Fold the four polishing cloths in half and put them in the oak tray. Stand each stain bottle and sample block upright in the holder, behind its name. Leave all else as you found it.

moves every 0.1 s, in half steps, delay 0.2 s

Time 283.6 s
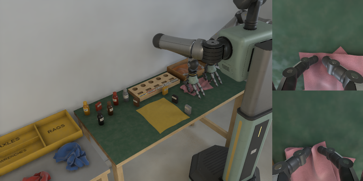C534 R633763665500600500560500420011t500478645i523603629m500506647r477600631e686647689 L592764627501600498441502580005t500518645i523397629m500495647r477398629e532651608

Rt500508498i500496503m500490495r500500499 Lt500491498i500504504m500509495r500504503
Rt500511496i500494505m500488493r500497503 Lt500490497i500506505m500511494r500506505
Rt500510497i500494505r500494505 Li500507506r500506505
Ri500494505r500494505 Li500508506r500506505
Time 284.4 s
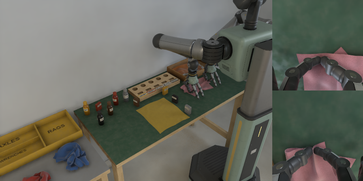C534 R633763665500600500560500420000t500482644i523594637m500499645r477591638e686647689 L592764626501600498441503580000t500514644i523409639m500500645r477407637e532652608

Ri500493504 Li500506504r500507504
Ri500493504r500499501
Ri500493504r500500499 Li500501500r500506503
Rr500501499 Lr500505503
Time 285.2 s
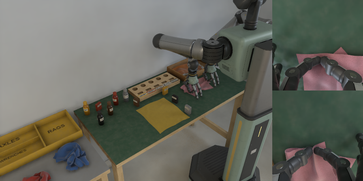C534 R633763665500600500560500420000t500482644i523579645m500499645r477586642e686647689 L592764626501600498441502580000t500513644i523416642m500500645r477421645e533652608

Rr500496502 Li500504502
Rr500496501
Rr500497501
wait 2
L503498497t500496499i500498499m500506497r500497499
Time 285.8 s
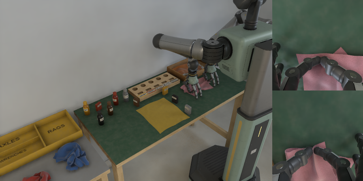C534 R633763665500600500560500420000t500482644i523578645m500499645r477578645e686647689 L592764627501600498441502580000t500513644i523422645m500500645r477423645e533652608

L504494496501500499500t500505500i500488494m500491500r500488493
L504492499t500515501i500481488m500476502r500481488
L504490499t500518501i500484490m500471502r500485491
L504492499i500488491r500487491
L506496497501500501500t500508500i500491493m500488500r500491493
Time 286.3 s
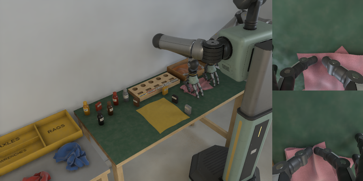C534 R633763665500600500560500420000t500482644i523578645m500499645r477578645e686647689 L592763626502600498441502580016t500520644i523409638m500487646r477409638e532651607

L503498497
hold
hold
hold
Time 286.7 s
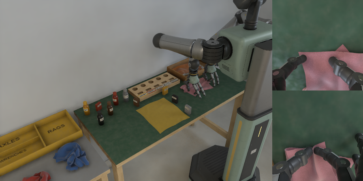C534 R633763665500600500560500420000t500482644i523578645m500499645r477578645e686647689 L593763626501600499441502580043t500531645i523398630m500470647r477398630e533651608

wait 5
L501502499
L501506499
L500506500
L500504500
L500502497
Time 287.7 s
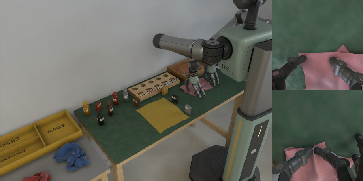C534 R633763665500600500560500420000t500482644i523578645m500499645r477578645e686647689 L593764626501600499441502580044t500531645i523398629m500470647r477398629e533652608

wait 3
L501502499
hold
L500502497t500501501
L500504497
hold
L500504497497500500500
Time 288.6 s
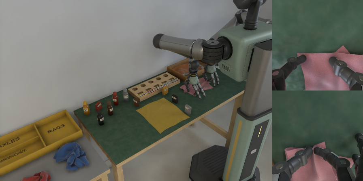C534 R633763665500600500560500420000t500482644i523578645m500499645r477578645e686647689 L593764626501600499441501580043t500531645i523398629m500470647r477398629e533652608

hold
hold
Lt500499500m500502500
Lt500495500m500505500
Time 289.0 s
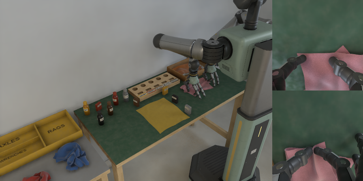C534 R633763665500600500560500420000t500482644i523578645m500499645r477578645e686647689 L593764626501600499441501581043t500531645i523398629m500470647r477398629e533652608

L500502497500500500500
Lm500505500
L501504496t500495500m500505500
Lt500495500m500505500
Lt500499500m500505500
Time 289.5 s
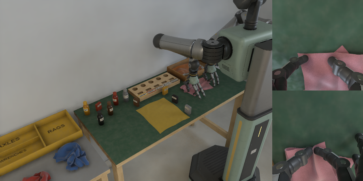C534 R633763665500600500560500420000t500482644i523578645m500499645r477578645e686647689 L593764626500600500441500581037t500529645i523398629m500475647r477398629e533652608

Lm500505500
Lm500505500
Lm500505500
Lm500505500
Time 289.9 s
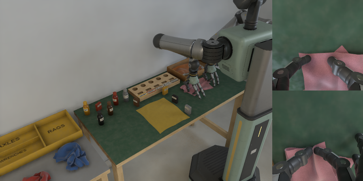C534 R633763665500600500560500420000t500482644i523578645m500499645r477578645e686647689 L593764626500600500441500581031t500529645i523398629m500480647r477398629e533652608

Lt500499500m500506500
Lm500506500
L501504496497500497500m500506500
Lm500506500
